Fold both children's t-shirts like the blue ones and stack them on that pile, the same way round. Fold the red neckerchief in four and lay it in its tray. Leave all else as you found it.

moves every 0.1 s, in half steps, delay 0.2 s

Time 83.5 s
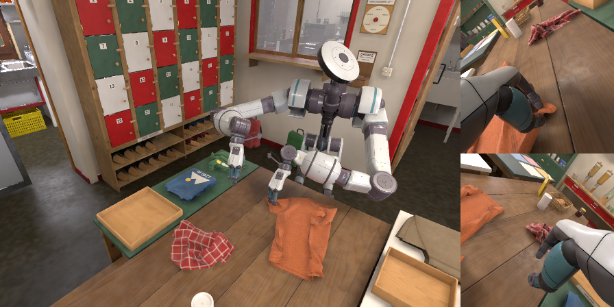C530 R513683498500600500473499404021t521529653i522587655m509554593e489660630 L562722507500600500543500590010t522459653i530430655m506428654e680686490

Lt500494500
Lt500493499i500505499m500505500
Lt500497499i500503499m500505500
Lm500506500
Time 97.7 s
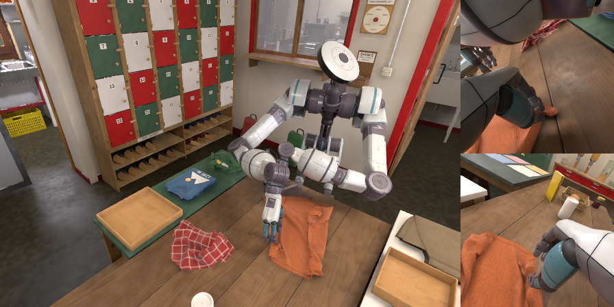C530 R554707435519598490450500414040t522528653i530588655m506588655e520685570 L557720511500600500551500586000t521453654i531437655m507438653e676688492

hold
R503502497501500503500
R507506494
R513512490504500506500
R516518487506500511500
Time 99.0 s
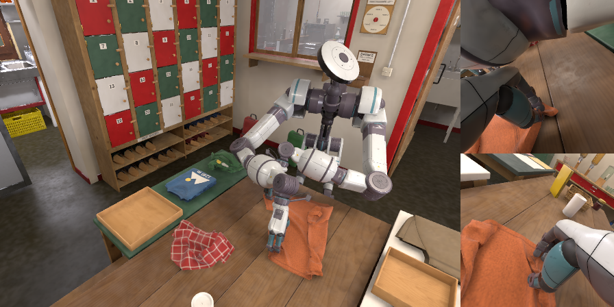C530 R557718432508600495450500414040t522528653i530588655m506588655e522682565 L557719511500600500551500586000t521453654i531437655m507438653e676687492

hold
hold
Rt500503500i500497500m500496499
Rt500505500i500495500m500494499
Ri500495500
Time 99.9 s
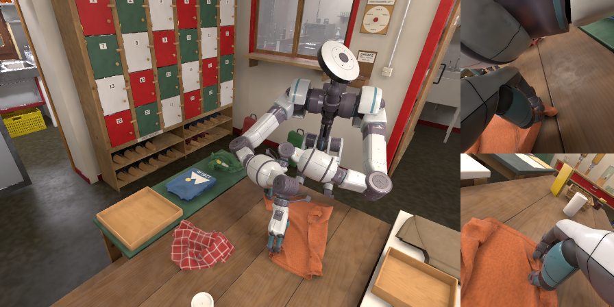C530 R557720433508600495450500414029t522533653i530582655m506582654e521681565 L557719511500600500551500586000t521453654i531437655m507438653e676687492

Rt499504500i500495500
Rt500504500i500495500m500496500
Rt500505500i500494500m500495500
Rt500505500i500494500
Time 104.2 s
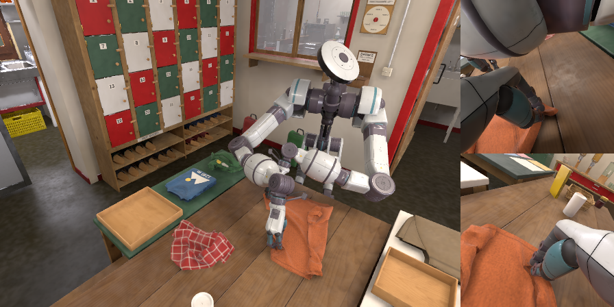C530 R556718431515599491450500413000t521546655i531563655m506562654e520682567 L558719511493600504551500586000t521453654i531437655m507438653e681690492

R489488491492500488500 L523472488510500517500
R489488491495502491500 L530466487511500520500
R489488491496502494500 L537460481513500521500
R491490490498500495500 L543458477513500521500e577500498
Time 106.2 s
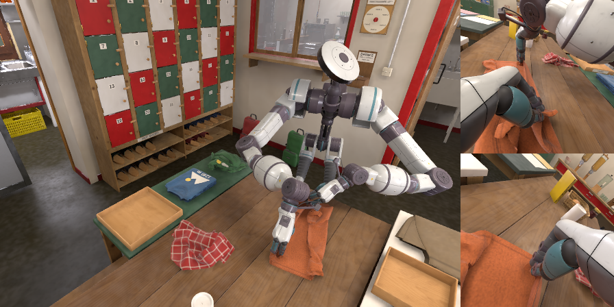C530 R556714421493600504449500414000t520547654i531561654m506562654e531672549 L599707490439570537551499586000t521453654i531437655m507437653e759691508

R507512494505500509500 L516532489502500505500
R504510495505500509500 L511530494503500503500
R503508499 L508522497503500503500
R503504499501500503500 L503512499
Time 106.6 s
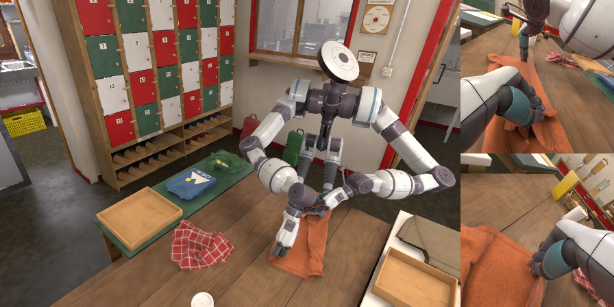C530 R557717420485598509449500414000t521548654i530559654m506563655e535670545 L604714487435566538551500586000t521453654i531437655m507437653e765691512

L500506500
hold
hold
hold
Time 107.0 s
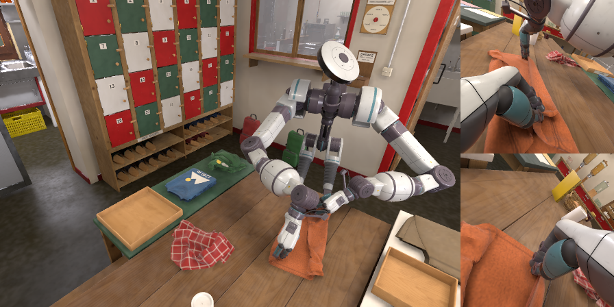C530 R558718419482598510449500414000t520548654i530559654m506563655e536670544 L604717487434564539551499586000t521453654i531437655m507437653e766692513

R501502498 L503500497
R503502497t502511496i499498499m500500499 L506500496t504472488i498517492m499503497e508488497
R506502496t501495499i501513502m500513500 L509500495t502495496i499496499m499489500
R506502496t501484499i500523502m500517499 L509500495t501516500i499480501m499478501
R506504496t502480500i500524501m500523500 L509500495t501522500i499475501m500481501
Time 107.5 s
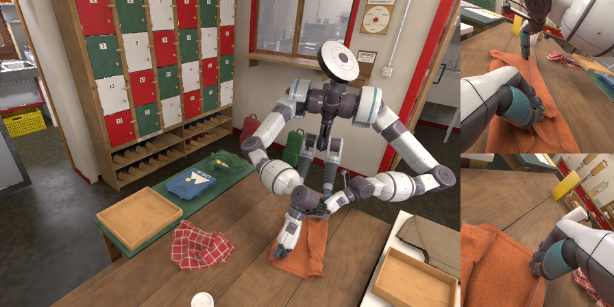C530 R558718419482598510449500414000t520548654i530559654m506563655e536670544 L605717486434564539551499586000t521453654i531437655m507437653e767691513

R506502496t500482500i499518500 L509500495t501524501i498478499m500483501
R506502496t500491500i499510499 L509500495t500510500i499490499m500492501
R506502496t500497500 L509500495t500502500
R506502496 L509500495
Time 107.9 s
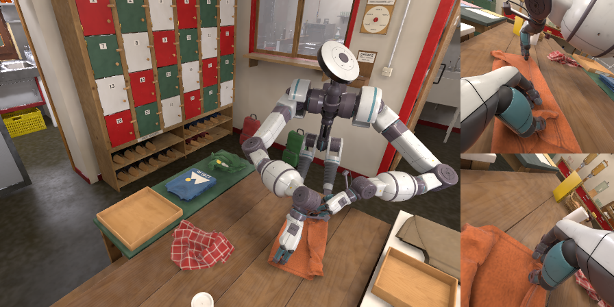C530 R559719418482598510449500414034t522531653i530583656m506586654e538671543 L607717485434564539551499586035t522470653i530414655m506416654e768689513

R505502498 L507500494i500501500
R505502498 L503500497m500501500
hold
R500500500
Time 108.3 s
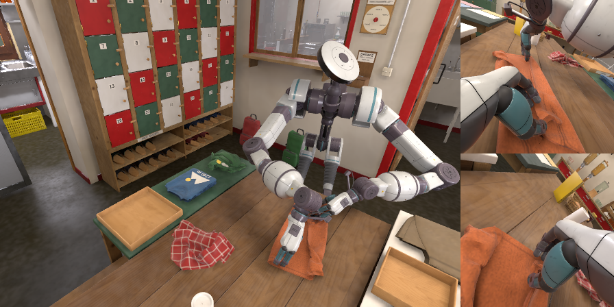C530 R560719418482598510449500414040t521527653i530588655m506588654e539671542 L609717484434564539551499586041t522473653i529411655m506411655e770688514

hold
hold
hold
R500496500 L501498498
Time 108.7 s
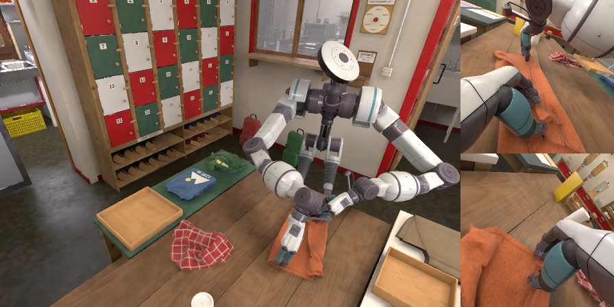C530 R561719418482598510449500414040t522527653i530588655m506588654e539671542 L609717484434564539551499586040t522473653i529412655m506412655e770688514

R500492500 L503494499
R500484500 L503486497
R500478500 L506478496
R500472500 L509474493
R500472500 L512472492
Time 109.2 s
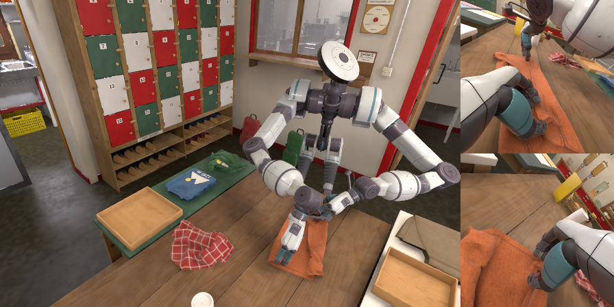C530 R561718418482598510449500414040t522527653i530588655m506588654e539670542 L609716484434564539551499586040t522473653i529412655m506412655e770687513

R500472500 L514470493
R500474500 L514472493
R500478500e494484498 L516474494494504493500
R503480499499500497500 L518474495488508486500
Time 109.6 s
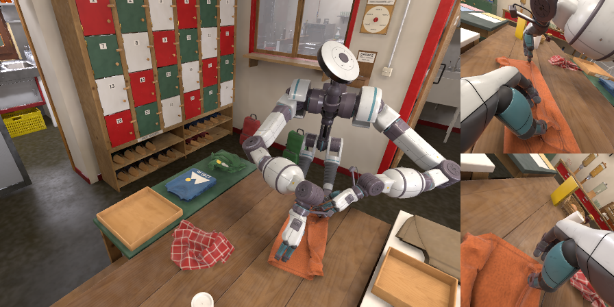C530 R561712418482598510449500414040t522527653i530588655m506588654e538668542 L612710482434564539551499586040t522473653i529412655m506412655e772683513

R504480500498500495500 L521472496482512481500
R507480499496500494500 L525472498481516479500
R512482498496500494500 L530472500479516478500
R516482498496500494500 L537474501479516478500
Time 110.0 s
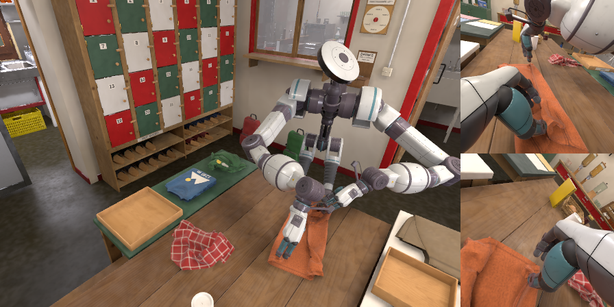C530 R561707417485598509449500414040t522527653i530588655m506588654e537666541 L616704481443574536556502583040t522472653i529412655m506412655e774677510

R520484498497500492500 L541476505480516476500e516452489
R523484497497500492500 L545474506478514475500
R528484497496500494500 L550474506477514477500
R529486497496500494500 L555478508479516478500
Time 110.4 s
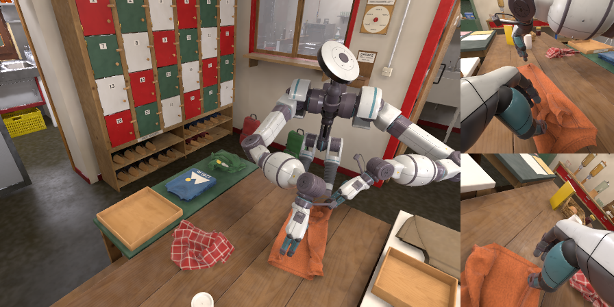C530 R565703417490599506449500414040t522527653i530588655m506588654e537666542 L625699481461587529565504576040t522472653i529412655m506412655e776668507

R534486497496498494500 L559478510480516476500
R537488496496500494500 L562480512480514476500
R537488494496500494500 L565480515480514476500
R539492495496500494500e510498491 L570482515480516476500
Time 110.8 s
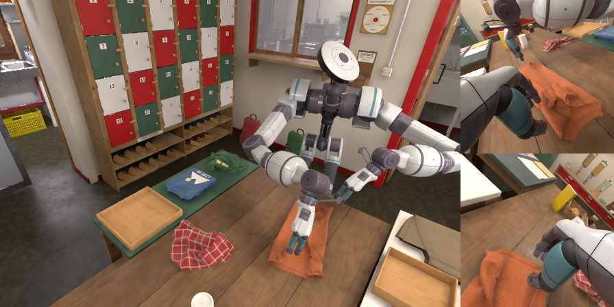C530 R572700416494600504450500413040t522527653i530588655m506588654e538666541 L638695483478596517574505568040t522472653i529412655m506412655e782659508

R537494496496500494500 L566484513481514479500
R532494496498500495500 L558486512486512483500
R523496497 L542490509490508487500
R517498496499500497500 L526494505493504491500
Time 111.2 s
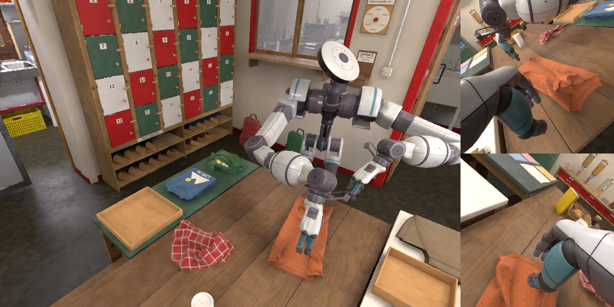C530 R580698415498600501450500414040t522527653i530588655m506588654e541666539 L653692485495600504580502559040t522472653i529412655m506412655e789650514

L512500503
hold
hold
hold
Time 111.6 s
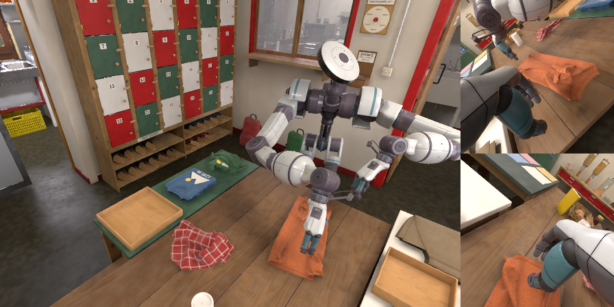C530 R583698415500600500450500414040t522527653i530588655m506588654e543667538 L658691486500600500582500557040t522472653i529412655m506412655e793647517

R512506492501500503500
R525514482504500506500
R547528468508500512500
R558540457510500517500 L501500498
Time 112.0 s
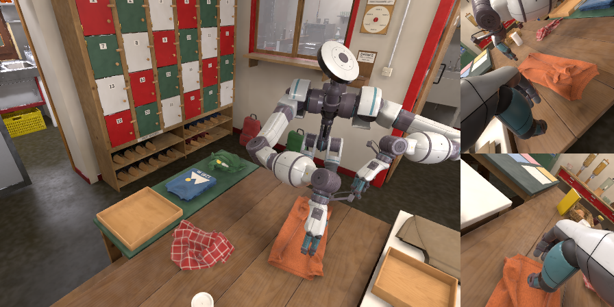C530 R584699414499600501450500414040t522527653i530588655m506588654e543667538 L658691486500600500582500557040t522472653i529412655m506412655e793647517

R559554460510498522500
R544562469510500522500e582490461
R524564484507500514500e554502480
R507556494e526514496
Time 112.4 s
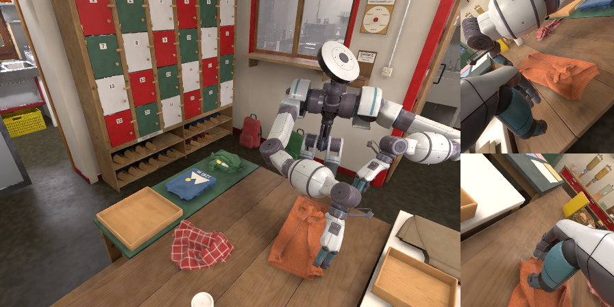C530 R595708406487599509450501413040t522527653i530588655m506588654e559665528 L658691486500600500582500557040t522472653i529412655m506412655e793647517

R497544501
R497528501
R500514500
hold
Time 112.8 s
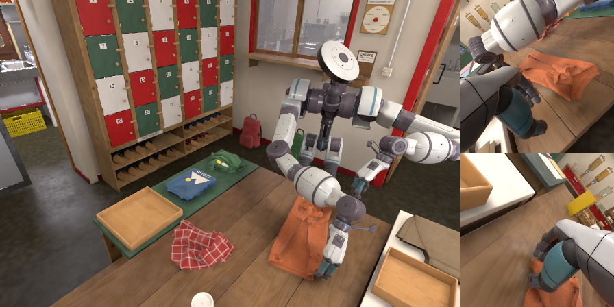C530 R596718405482598511450501414040t522527653i530588655m506588654e567666526 L658691486500600500582500557040t522472653i529412655m506412655e793647517

hold
hold
hold
hold
Rt500505500i500496500m500497500
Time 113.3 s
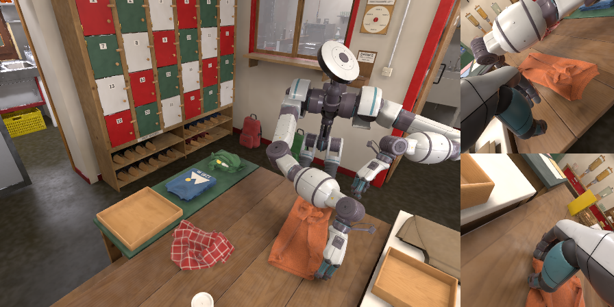C530 R596720405482598511450500413040t522527653i530588655m506588654e567667526 L658691486500600500582500557040t522472653i529412655m506412655e793647517

Rt500507500i500495500m500495500
Ri500495500
Rt500505500i500494500m500495500
Rt500504500i500495500m500495500
Rt500504500i500494500m500495500
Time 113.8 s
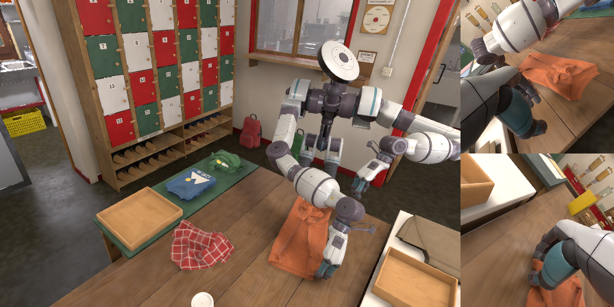C530 R596720405482598511450500413030t522533653i530584655m506584654e567667526 L658691486500600500582500557040t522472653i529412655m506412655e793647517

Rt500505500i500494500m500495500
Rt500505500i500494500m500495500
Rt499505500i500494500m500495500
Rt499505500i500494500m500495500
